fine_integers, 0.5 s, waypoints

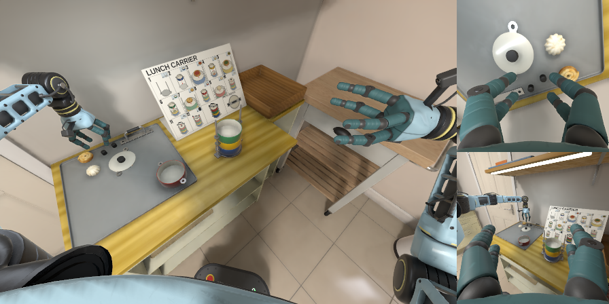R 440 -154 354, 12 99 -7, 99 -13 -3, 112, tips 19 -66 131, 19 66 131, -19 66 131, -19 -66 131. L 446 577 100, -1 -1 -100, -43 90 -1, 49, tips 19 32 131, 19 -33 131, -19 -32 131, -19 32 131. Base. Camera 127 16 567, 61 12 -78, 20 -98 0
44016,-15381,35404,-13690,-11717,-12414,11170,1857,-6584,13116,1857,6568,13122,-1857,6568,13122,-1857,-6568,13122,44647,57658,10030,6894,-30546,163,4913,1880,3242,13103,1857,-3292,13135,-1857,-3228,13126,-1857,3225,13126,0,0,0

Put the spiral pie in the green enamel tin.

44023,-15361,35401,-13678,-11717,-12424,11170,1857,-6583,13117,1857,6567,13123,-1857,6567,13123,-1857,-6567,13123,41780,66421,5034,11734,-29071,71,4939,1881,3207,13127,1857,-3293,13151,-1857,-3248,13131,-1857,3245,13130,-5,19,-4
